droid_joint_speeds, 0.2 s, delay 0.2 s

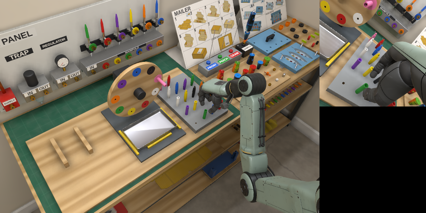R joints 104 27 116 19 -104 -17, 26 -573 912, 2 -8 -100, 25 -97 8, 15, tips 19 32 149, 20 80 150, 8 52 90, -13 48 80. Torso joints 513. Base. Camera 517 27 1732, -28 -61 -74, -92 39 3

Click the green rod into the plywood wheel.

[-0.02, -0.03, -0.02, -0.05, 0.05, -0.01, 0.86, 0.000, 0.000, 0.000, 0.000, 0.000, 0.000, 0.000, 0.000, 0.000, 0.000, 0.000, 0.000, -0.001, 0.000, 0.000, 0.00]
